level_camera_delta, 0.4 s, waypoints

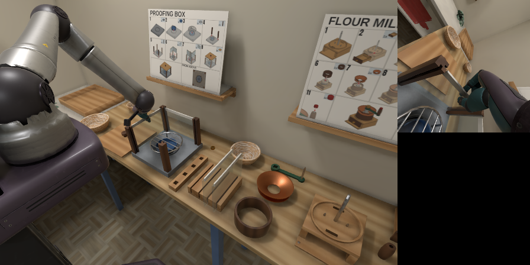R -285 544 875, 20 89 41, -75 -13 64, 0, tips 15 37 124, 16 54 126, 6 45 63, -10 42 56, -22 42 51. Base. Camera 702, -4 59 81, 100 6 0

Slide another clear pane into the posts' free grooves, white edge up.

R501500500500500502506t500495500i499507500m500499505r500499506l500499504 B500500500
